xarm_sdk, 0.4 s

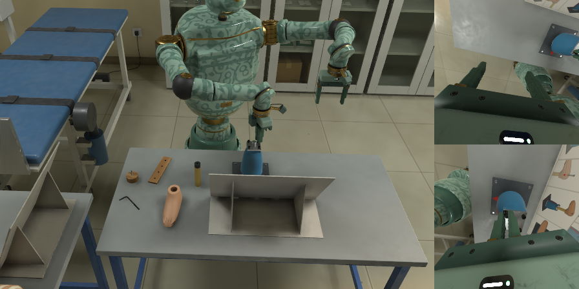R 480 -6 911, 1 1 -100, 100 -5 1, 8. L 541 261 1063, 1 0 -100, -43 -90 0, 85. Base. Camera 1544 -666 1868, -71 32 -62, 40 92 1
right.set_servo_cartesian([479.8, -5.8, 910.8, 179.6, -0.4, 87.1])
right.set_gripper_position(65)
left.set_servo_cartesian([541.0, 260.9, 1062.7, -179.8, -0.4, -25.3])
left.set_gripper_position(656)
base.move(0.0, 0.0, 0.0)

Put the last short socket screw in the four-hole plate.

right.set_servo_cartesian([479.0, -6.5, 902.7, 179.5, -0.4, 86.9])
right.set_gripper_position(0)
base.move(0.1, 0.1, 0.0)
